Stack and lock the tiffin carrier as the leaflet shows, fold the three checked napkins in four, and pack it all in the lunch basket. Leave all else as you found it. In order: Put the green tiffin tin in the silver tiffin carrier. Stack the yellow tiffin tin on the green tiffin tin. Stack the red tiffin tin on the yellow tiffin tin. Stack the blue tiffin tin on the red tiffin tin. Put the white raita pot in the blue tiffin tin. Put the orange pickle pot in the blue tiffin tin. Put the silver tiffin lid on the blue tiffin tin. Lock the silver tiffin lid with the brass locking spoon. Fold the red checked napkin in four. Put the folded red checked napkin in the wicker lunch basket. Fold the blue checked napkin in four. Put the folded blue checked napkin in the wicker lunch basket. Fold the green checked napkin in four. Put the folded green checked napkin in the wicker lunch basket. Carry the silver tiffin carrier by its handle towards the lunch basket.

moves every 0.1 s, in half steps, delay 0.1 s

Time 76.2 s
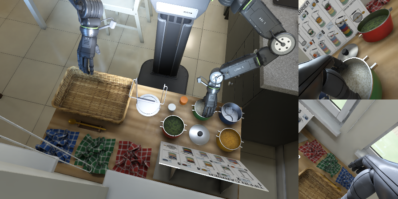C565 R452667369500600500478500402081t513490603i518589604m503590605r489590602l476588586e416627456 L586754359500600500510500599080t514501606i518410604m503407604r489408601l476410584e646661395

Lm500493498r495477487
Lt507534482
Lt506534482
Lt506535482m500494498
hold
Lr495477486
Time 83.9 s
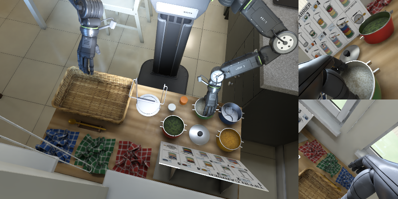C565 R452667369500600500478500402081t513490603i518589604m503590605r489590602l476588586e416627456 L586751359500600500510500599080t511503605i518410604m503408604r490410602l476410584e647660395

L500512500t507532483
L500514500m500499500
L499514502
L500510503t509532483e491502492
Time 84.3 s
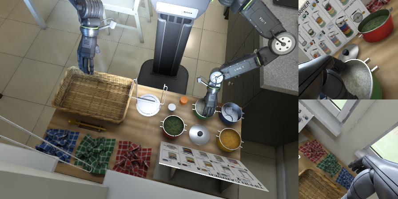C565 R452667369500600500478500402081t513490603i518589604m503590605r489590602l476588586e416627456 L586754359500600500510500599080t510503605i518410604m503409605r489410601l476410584e646661395

hold
L500506503t511533483m501497499
hold
Lt512533483
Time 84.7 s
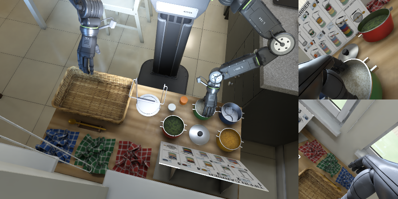C565 R452667369500600500478500402081t513490603i518589604m503590605r489590602l476588586e416627456 L586754359500600499510501600080t510503605i518410604m503409604r489409601l476410584e645661394

Lt513533483r496471482
Lm500496499
hold
hold
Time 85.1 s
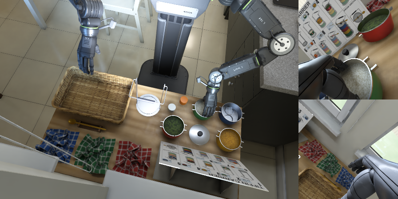C565 R452667369500600500478500402081t513490603i518589604m503590605r489590602l476588586e416627456 L586754359501600499510501600080t512502605i518410604m504409604r489409601l476410584e645661394

hold
hold
hold
Lt510534482m499496498
Lr496471482
hold
Lm499495499
hold
hold
hold
Lt509534482m498495499
hold
Lr497471482
Lm498494499
hold
hold
Lt509534483
hold
Lr498471482
Lt509534483
Lt508534483r498472482
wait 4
Lm498496498
hold
Lt508533484i500501500m498499500r498474485l500502501
Lt508535481i500497498m498494498r498471481l500498498
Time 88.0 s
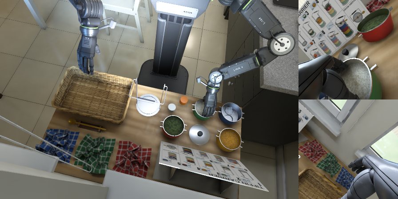C565 R452667369500600500478500402081t513490603i518589604m503590605r489590602l476588586e416627456 L586754359500600499510501600080t511502605i518410604m503408604r490408601l476410584e645661394

Ll500498498
hold
Li500496498m499494498
hold
Lt507536481m499493498
hold
Lr497472482
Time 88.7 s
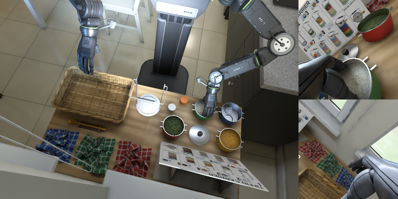C565 R452667369500600500478500402081t513490603i518589604m503590605r489590602l476588586e416627456 L586754359500600499510501600080t510501605i517410604m503407604r490407601l476409583e645661394

hold
Lm499493497
Lr497473482
hold
hold
Lm499492498
Lr496473482
hold
hold
hold
Lm500491497r496472482
hold
hold
hold
hold
Lm500491498
hold
hold
Lm500491497
hold
hold
hold
Lm501490497r495472482
hold
hold
hold
Lt508536481
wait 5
Lr494473482
hold
hold
hold
hold
Lm501491496
hold
Lt509536481
hold
Lt509535483i500501500m501494499r494476486l500502502
